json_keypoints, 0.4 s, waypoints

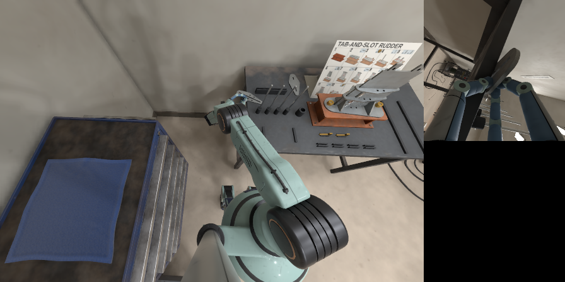R 625 36 765, 58 -81 8, -5 7 100, 1, tips 0 -11 145, 5 6 144, -5 6 144. Base. Camera 29 213 1500, 37 2 -93, 5 -100 0
{"arm": {"points": [555.3, 132.8, 755.0, 625.9, 35.3, 754.5, 624.9, 36.7, 775.8], "thumb": [0.0, -10.6, 145.1], "index": [5.2, 5.7, 143.9], "middle": [-5.3, 5.8, 143.7]}, "base": [0.0, 0.0, 0.000]}

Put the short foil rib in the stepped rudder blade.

{"arm": {"points": [555.2, 133.0, 762.9, 626.4, 34.8, 753.5, 624.3, 37.6, 793.0], "thumb": [0.0, 11.3, 130.4], "index": [-18.8, -10.3, 121.9], "middle": [18.7, -10.2, 122.7]}, "base": [0.0, 0.2, 0.000]}
